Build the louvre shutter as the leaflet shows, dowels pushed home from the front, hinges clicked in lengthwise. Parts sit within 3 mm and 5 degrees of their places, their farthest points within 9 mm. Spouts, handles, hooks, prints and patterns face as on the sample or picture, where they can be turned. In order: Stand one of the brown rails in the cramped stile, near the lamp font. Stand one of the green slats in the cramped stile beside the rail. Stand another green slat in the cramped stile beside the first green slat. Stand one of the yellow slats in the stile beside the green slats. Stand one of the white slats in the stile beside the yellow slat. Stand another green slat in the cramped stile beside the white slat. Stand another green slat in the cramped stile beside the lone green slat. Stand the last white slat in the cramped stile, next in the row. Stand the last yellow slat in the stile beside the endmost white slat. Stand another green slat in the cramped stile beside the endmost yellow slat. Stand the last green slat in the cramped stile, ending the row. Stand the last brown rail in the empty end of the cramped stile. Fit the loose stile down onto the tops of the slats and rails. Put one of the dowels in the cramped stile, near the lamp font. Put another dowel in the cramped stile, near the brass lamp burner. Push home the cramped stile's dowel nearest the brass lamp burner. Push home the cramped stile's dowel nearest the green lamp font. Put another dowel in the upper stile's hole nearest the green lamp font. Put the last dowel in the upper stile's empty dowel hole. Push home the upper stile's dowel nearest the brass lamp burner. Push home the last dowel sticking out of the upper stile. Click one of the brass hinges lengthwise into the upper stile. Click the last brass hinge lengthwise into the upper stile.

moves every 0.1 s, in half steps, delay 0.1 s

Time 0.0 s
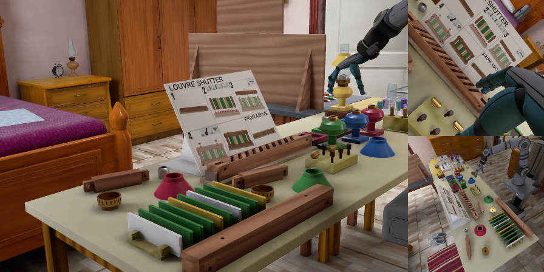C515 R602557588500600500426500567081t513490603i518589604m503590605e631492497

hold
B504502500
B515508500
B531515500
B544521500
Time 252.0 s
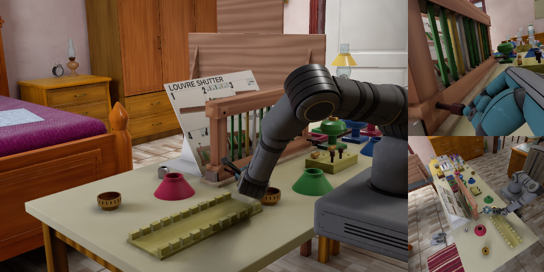C515 R521610561453547575574474562000t517537568i515536603m505537562e546538465

hold
R480500518i500499500
Ri500501501
hold
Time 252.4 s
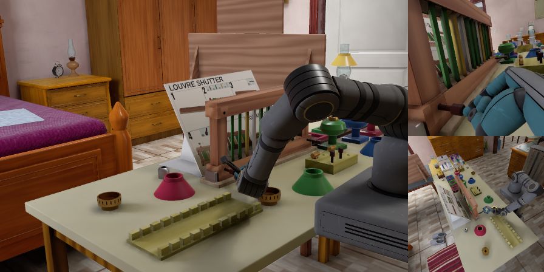C515 R520610562453547575573474563000t517536568i515536603m505537562e546538465

hold
Ri500501500
R485500515
R478502522i500502501
R471502531i500503501
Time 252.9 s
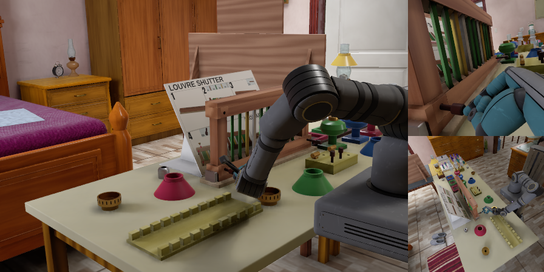C515 R519610563453547575573474563000t517536568i515537603m505537562e546538466

R464502537
R465500535i500501500
R471502529i500502501
hold
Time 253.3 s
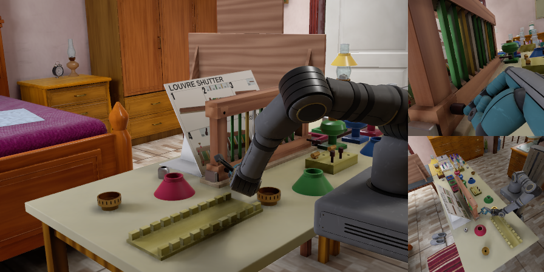C515 R516610566453547575574474562000t517537568i515538604m505537562e544539469

R483502514i500503501
Ri500502500
hold
R485502513i500501500
R496502502
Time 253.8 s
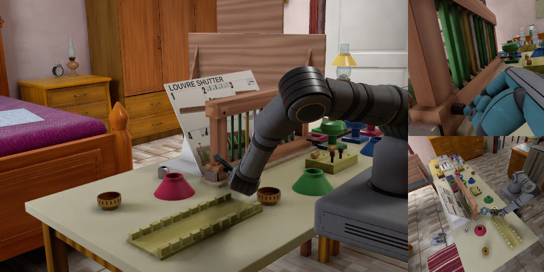C515 R516610567453547575574474562000t517537568i515538604m505537562e544539469

R511500491i500502500e508498479
R534496481498498500500i500502500
R558486477496498500500
R572466499494498499500i500501500
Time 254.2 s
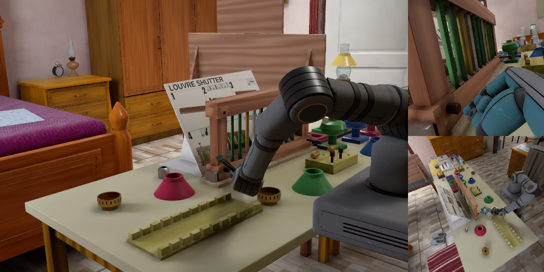C515 R519610565452547574573474563000t517537568i515538604m505537562e545539467

R578448529490498499500
R583438558488500499500i499500500e517470492
R588436572486498497500i499500500e511484491
R591440579486498497500i500501501e500498504
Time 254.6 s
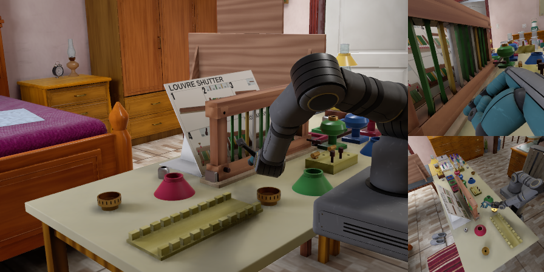C515 R532601569452551571572477566000t517537568i515537604m505537562e549532463

R597446581486500497500i500502501e499450556
R599456584484500497500e508404611
R600464588484498497500i499502501
R598474590484496497500
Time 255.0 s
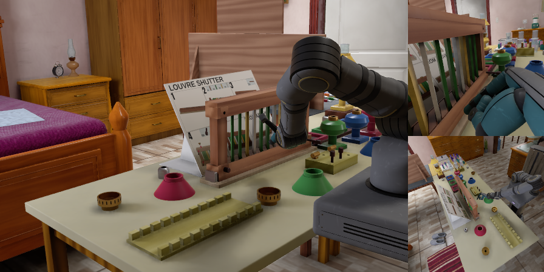C515 R548593583452558566571482568000t517537567i515539604m505537562e550525470

R598482588484496499500
R598494588484496499500i500501500
R600504588484496499500
R600516588484498497500
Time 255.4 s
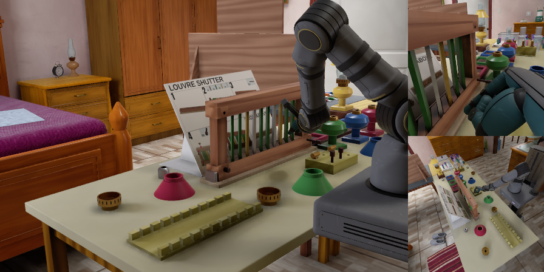C515 R566590597452565559570488570000t517537567i515539604m505537562e558509496

R600524588484498497500
R598534586484498497500i500501501e552512611
R597544583484498497500
R595554581484498497500
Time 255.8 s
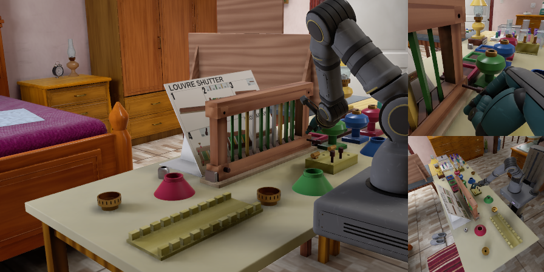C515 R582595612452571552569493572000t517537567i515539604m505537562e569506517

R591558579484498497500i500501500
R580558572486498497500
R564554564488498499500
R538538550
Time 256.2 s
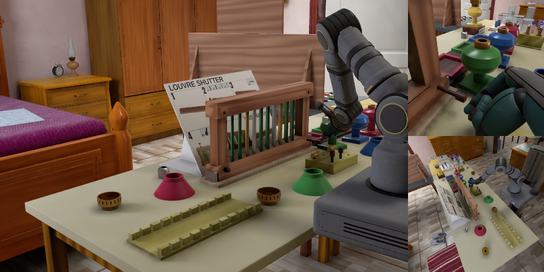C515 R597605625453576545568498574000t517537567i515539604m505537562e579513534

R515522536496500500500
hold
hold
hold
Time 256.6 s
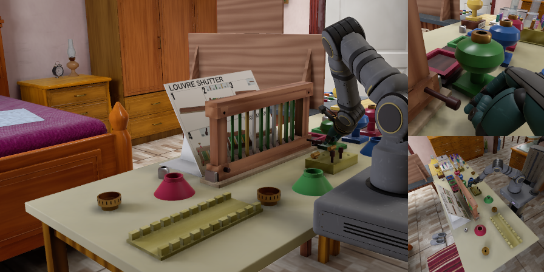C515 R600609631453577543567500574000t517537567i515540604m505537562e584518541

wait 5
R494500503e490506501
R487500511
R478498518
R476498524
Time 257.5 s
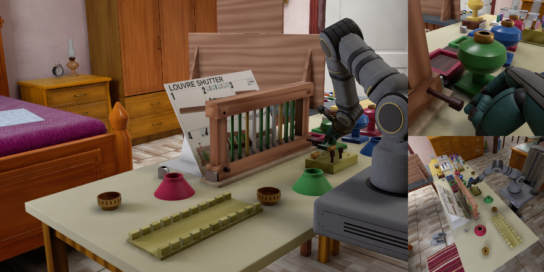C515 R599609632453577543567500574000t517537567i515540604m505537562e582519541

R478496522i499503501
R476496520
Ri499504502
R478498516i499505502
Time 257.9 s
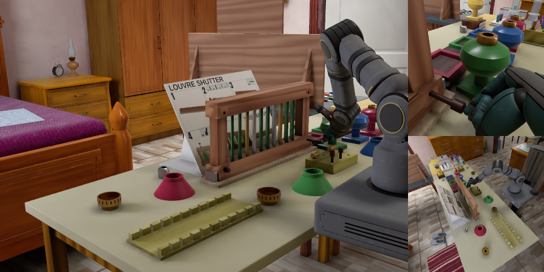C515 R599609633454578543568500573000t517537567i515538603m505537562e582519541

hold
Ri500502501
Ri500501500
hold
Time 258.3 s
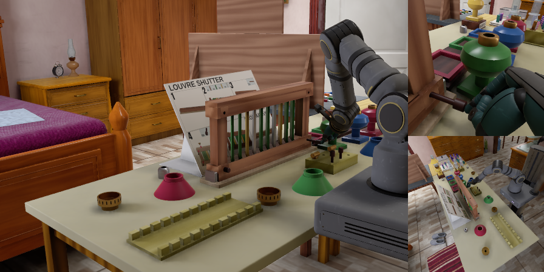C515 R599609634454578543568500573000t517537567i514541605m505537562e582520542

R473498514i500499500
R468498517i501496499
hold
R468498517i501496499
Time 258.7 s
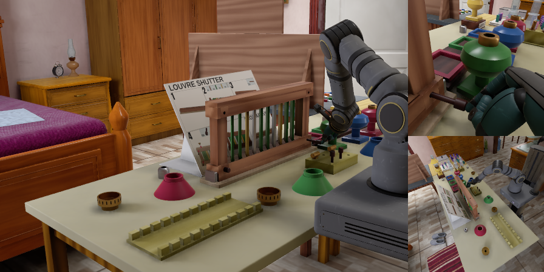C515 R598609634455578543569500572000t517537567i514544606m505537562e582520542

hold
Ri501496499
Ri501495498
hold
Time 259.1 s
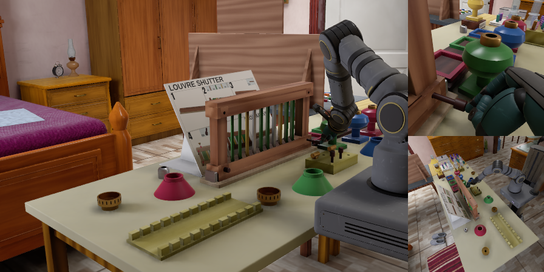C515 R598609634455578543569500572000t517537567i514543605m505537562e582520542

Ri501495498
Ri501495499
hold
Ri500499500
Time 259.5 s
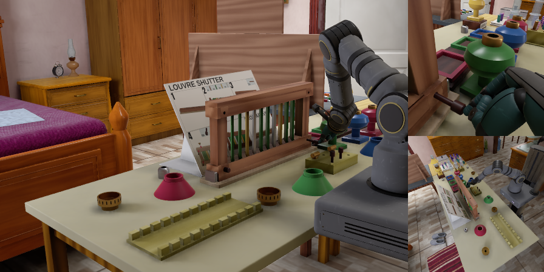C515 R597609634454578543568500573000t517537567i515536603m505537562e582520542

Ri500503501
hold
Ri499505502
Ri499505502
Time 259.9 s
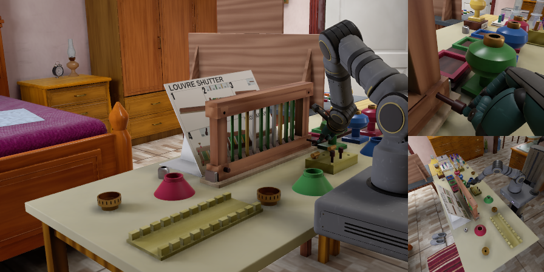C515 R596609635454578543568500573000t517536568i515535603m505537562e582520542

R480498516i499506502
R476496522
R471496527i499507502
R467496531
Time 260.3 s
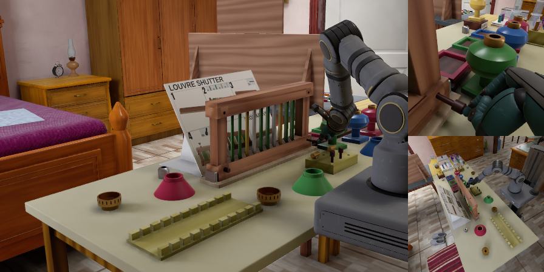C515 R597609635454578542568500573000t517536568i515535603m505537562e582520542

Ri499508503
R470500521i499509503
hold
Ri499507502
